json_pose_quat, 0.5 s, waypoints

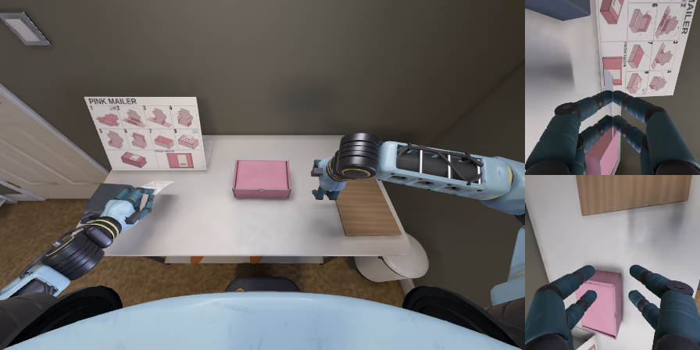R 409 -177 186, 34 -2 -94, -94 4 -34, 42, tips 18 -29 132, 19 29 131, -19 29 131, -19 -29 131. L 388 368 154, 89 -4 -44, 44 -3 90, 0, tips 18 6 130, 19 -6 130, -19 -5 130, -19 6 130. Base. Head 0 55. Camera 123 0 636, 57 0 -82, 0 -100 0
{"right": {"position": [0.409, -0.177, 0.186], "rotation": [0.119, -0.682, 0.711, -0.127], "gripper": 0.042, "thumb": [0.018, -0.029, 0.132], "index": [0.019, 0.029, 0.131], "middle": [-0.019, 0.029, 0.131], "ring": [-0.019, -0.029, 0.131]}, "left": {"position": [0.388, 0.368, 0.154], "rotation": [0.380, 0.618, 0.584, 0.365], "gripper": 0.000, "thumb": [0.018, 0.006, 0.130], "index": [0.019, -0.006, 0.130], "middle": [-0.019, -0.005, 0.130], "ring": [-0.019, 0.006, 0.130]}, "base": [0.000, 0.000, 0.000], "head": [0.000, 0.962]}

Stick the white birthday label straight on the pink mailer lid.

{"right": {"position": [0.409, -0.178, 0.185], "gripper": 0.041, "middle": [-0.019, 0.030, 0.131]}, "left": {"position": [0.432, 0.179, 0.158], "rotation": [0.387, 0.606, 0.587, 0.372], "thumb": [0.018, -0.004, 0.126], "index": [0.019, 0.008, 0.123], "middle": [-0.019, 0.009, 0.122], "ring": [-0.019, -0.008, 0.123]}, "head": [-0.003, 0.961]}
